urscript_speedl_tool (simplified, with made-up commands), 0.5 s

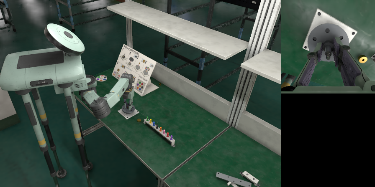R -93 1153 1382, 0 100 0, 92 0 -38, 24. Base. Camera 2013, 0 60 80, 100 0 0

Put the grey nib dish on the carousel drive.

speedl(in_tool([0.000, -0.001, 0.005, -0.01, 0.00, 0.02]), a=5)
rq_move(178)
set_base([0.000, 0.000, 0.000])
